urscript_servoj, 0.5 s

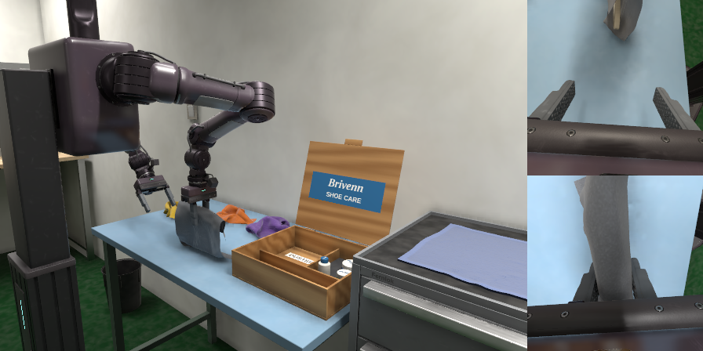R joints 80 23 -112 109 -68 -17 84, 348 -60 116, 0 0 -100, -100 0 0, 34. L joints 61 74 -103 107 -33 19 28, 354 198 112, 0 -67 -74, -100 0 0, 99. Torso joints 860. Base. Camera -363 -1035 523, 71 68 -21, 69 -72 0
servoj([1.3986, 0.4090, -1.9499, 1.8969, -1.1924, -0.2952, 1.4652]) # right
rq_move(176) # right
servoj([1.0580, 1.2895, -1.7898, 1.8746, -0.5690, 0.3236, 0.4861]) # left
rq_move(26) # left
set_torso([0.860])
set_base([0.000, 0.000, 0.0000])

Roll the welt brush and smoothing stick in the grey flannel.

servoj([1.4273, 0.4142, -1.9272, 1.9438, -1.2302, -0.2946, 1.5090]) # right
rq_move(199) # right
servoj([1.0582, 1.2899, -1.7898, 1.8752, -0.5690, 0.3218, 0.4883]) # left
set_base([0.000, 0.000, -0.0001])
